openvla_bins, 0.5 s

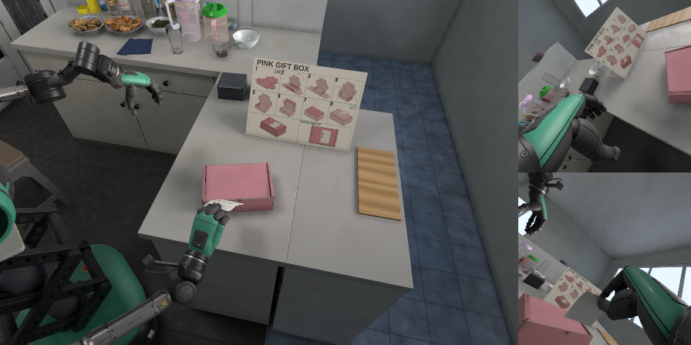R -110 95 813, 32 -38 87, 16 -88 -44, 0, tips 15 41 123, 17 51 125, 7 45 62, -10 43 56, -22 42 51. L -355 -210 970, -2 64 77, -72 52 -45, 71, tips 15 -4 124, 21 -90 125, 4 -89 126, -13 -89 122, -28 -92 108. Base. Camera 1672, 2 -64 -76

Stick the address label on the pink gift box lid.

128 128 128 128 128 128 0 128 128 128 128 128 128 128 128 128 128 128 128 128 128 128 128 128 128 128 128 128 187 128 128 128 128 128 128 128 128 128 128 128 128 128 128 128 130 94 123
